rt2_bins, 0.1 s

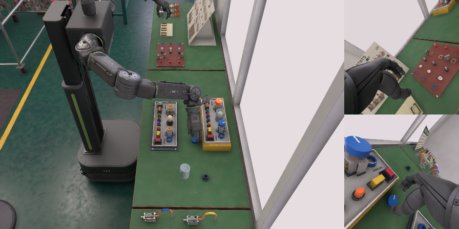R 565 -462 50, 0 0 -100, 17 -99 0, 46, tips 12 10 104, 20 68 105, 5 68 105, -8 34 55, -18 33 50. L 394 359 191, 0 0 -100, -97 26 0, 36, tips 13 -15 105, 20 -64 106, 6 -64 105, -9 -34 55, -18 -33 50. Base. Camera 448 -1297 1090, 0 68 -74, 100 0 1

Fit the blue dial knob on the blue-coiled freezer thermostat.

0 128 128 128 128 128 128 112 128 128 128 128 128 128 128 128 128 128 128 128 128 128 128 128 128 128 128 128 128 139 128 128 128 128 128 128 128 128 128 128 128 128 128 128 128 128 128 128
